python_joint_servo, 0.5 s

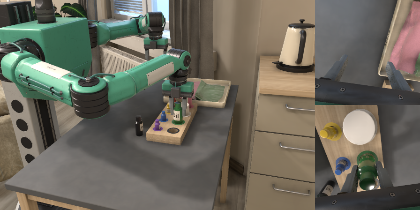R joints 83 21 -82 88 -97 95 -24, 618 -45 877, 0 0 -100, 100 0 0, 35. L joints 84 70 -70 131 98 -102 -29, 417 314 964, 0 0 -100, 100 0 0, 79. Torso joints 542. Base. Camera 863 -1016 1355, -29 87 -41, 95 31 -4
right.servo_j([1.448, 0.367, -1.435, 1.538, -1.693, 1.659, -0.411])
right.gripper.move(0.035)
left.servo_j([1.474, 1.229, -1.225, 2.290, 1.712, -1.777, -0.503])
left.gripper.move(0.079)
torso.move(0.542)
base.move(0.000, 0.000, 0.000)

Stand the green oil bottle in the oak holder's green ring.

right.servo_j([1.436, 0.368, -1.442, 1.539, -1.703, 1.648, -0.412])
right.gripper.move(0.029)
